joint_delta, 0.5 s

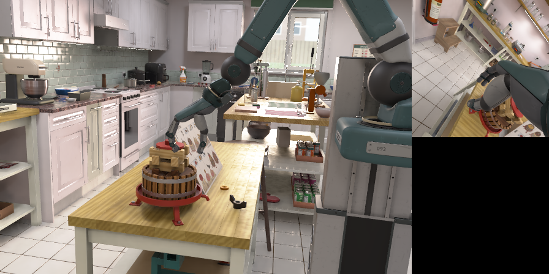R joints 86 23 127 -7 0, 109 -488 294, 0 0 -100, 7 -100 0, 50, tips 15 14 124, 22 79 125, 4 79 125. Torso joints 811. Base. Camera 1029 -222 531, -95 -23 -21, -24 97 4

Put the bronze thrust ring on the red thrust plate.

R502500499500499500t500500500i500500500m499501500 B461500509
